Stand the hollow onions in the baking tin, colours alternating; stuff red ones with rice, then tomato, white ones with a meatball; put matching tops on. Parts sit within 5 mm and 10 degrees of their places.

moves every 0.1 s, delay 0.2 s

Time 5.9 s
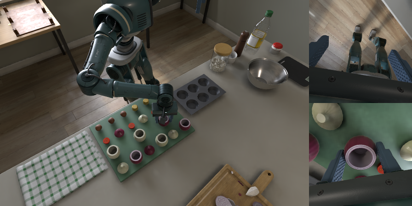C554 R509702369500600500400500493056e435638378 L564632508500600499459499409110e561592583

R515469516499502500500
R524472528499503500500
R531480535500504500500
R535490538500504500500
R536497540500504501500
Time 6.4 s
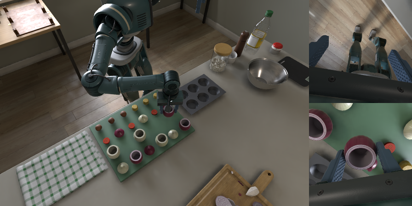C554 R516690377500600500400500496056e440639377 L564632508500600499459499409110e561592583

R536499541500504500500e545512507
R536499540500504500500e544509509
R536500540500504500500
R536500540500503500500
R536500540500504499500
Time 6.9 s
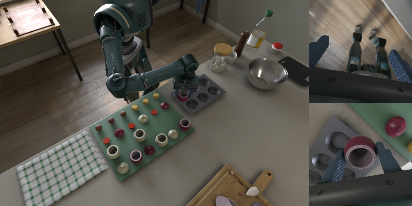C554 R536688398499600500400499504056e462645379 L564632508500600499459499409110e561592583

R536501541500504499500e543498519
R536502541500504500500e542495521
R536503540500504500500
R536506539500504500500
R534510537500504499500
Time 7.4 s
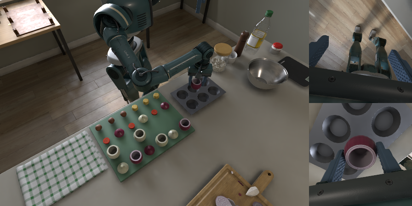C554 R556689418499600500401499511056e486647388 L564632508501600499459499409110e561592583

R529513532500504499500
R520515522500504499500
R511516512500503500500
R504511505500502500500
hold
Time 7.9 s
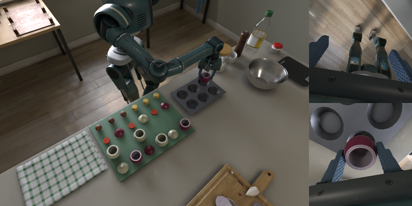C554 R571695434500600500402500518056e503648402 L564632509500600499459499409110e561592583

hold
R499507500
R498514500
R498516500
R499512500
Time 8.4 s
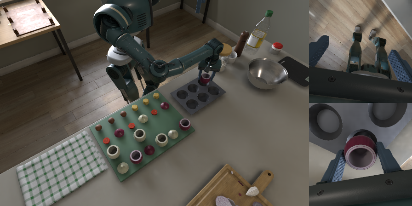C554 R571699435499600500402500519056e503650404 L564632509500600499459499409110e561592583

R500509500
R500507501
hold
R500501500500500500509
L500500500
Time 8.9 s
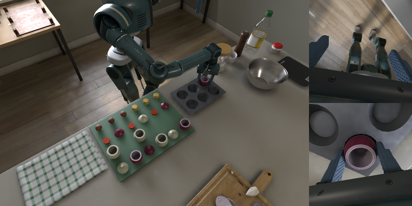C554 R571704435500600500402500519056e503653404 L564632508500600499459499409110e561592583

hold
hold
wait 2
R500486500
R497472496
R487469482500499499500
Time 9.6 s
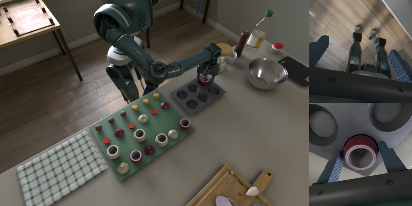C554 R571705435500600500402500519065e503653404 L564632509500600499459499409110e561592583

R476476465500497500505
R470485455500496500500
R468491452501496500500
R467496452501497501500
R468498452500497501500
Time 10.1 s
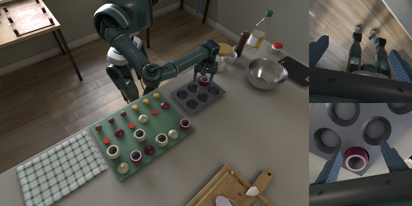C554 R562692423501600499401501516070e494647394 L564632508500600499459499409110e561592583

R469499452500496500500
R468500452500496500500
R468500452500497500500
R468501452500497500500
R468501452500496501500
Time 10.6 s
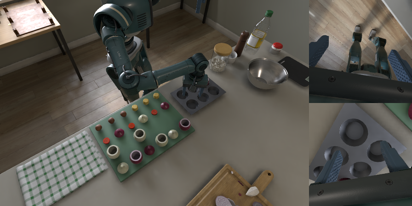C554 R544691398501600500400501509070e471644381 L564632509500600499459499409110e561592583

R468500452500496501500
R469500452500497500500
R468500452500497500500
R468501451500497500500
R469501452500496500500
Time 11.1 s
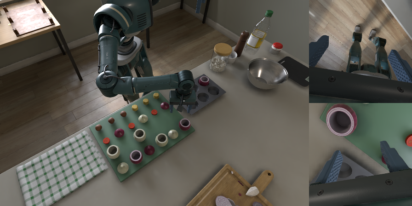C554 R527691373500600500400500503070e452640377 L564632509500600499459499409110e561592583

R470502454500496500500
R473503458500497500500
R478504466500497500500
R486504477499497500500
R493503489499498500500
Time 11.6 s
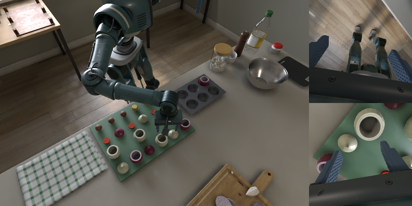C554 R510692349500600501400500497070e440636377 L564632509500600499459499409110e561592583

hold
hold
R500500500
R500502500
R500508500
R499514500
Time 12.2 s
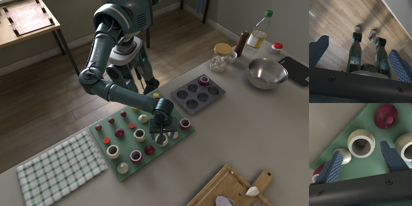C554 R505693343500600500400500494070e438635377 L564632509500600499459499409110e561592583

R499517500
R500517500
R501514501
R501509500
R500504500
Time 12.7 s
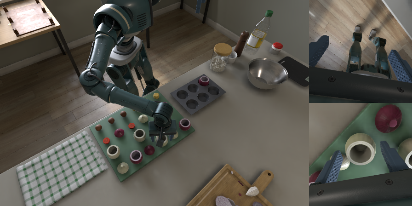C554 R505700343500600500400500494070e439637377 L564632508500600499459499409110e561592583

R499502500
hold
R500500500500500500484
hold
hold
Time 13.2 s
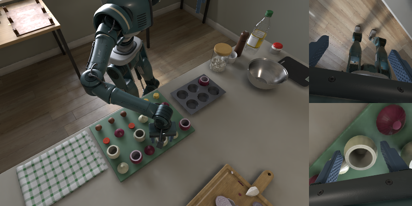C554 R505702343500600500400500494070e439638377 L564632509500600499459499409110e561592583

hold
hold
hold
R500487500500500500496
R502474503
R510464511500501500500
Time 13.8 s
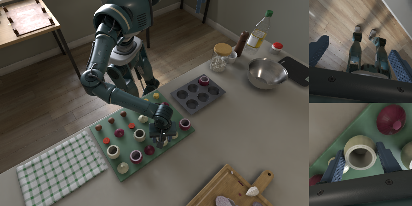C554 R505702343500600500400500494057e439638377 L564632508500600499459499409110e561592583

R519464521500502500500
R529472530500503500500
R534482536500503500500
R536492539500503501500
R536496539500503500500
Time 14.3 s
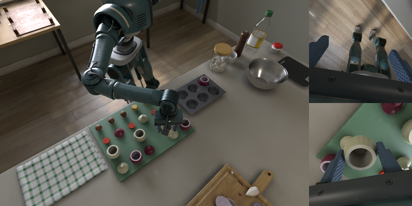C554 R513687350500600500400500496057e442636377 L564632509500600499459499409110e561592583

R537499540501503500500
R537500539500503500500
R538500539500503500500
R538499539500503500500
R537500539500504500500
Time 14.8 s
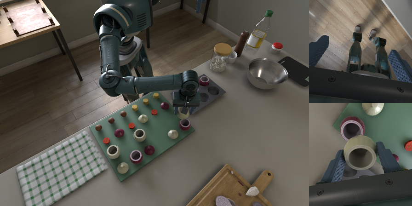C554 R533685371500600500400500502057e459640378 L564632508500600499459499409110e561592583

R537500539500504500500
R537500539500503499500
R537500539500503499500
R537501538500503499500
R537503539500503500500
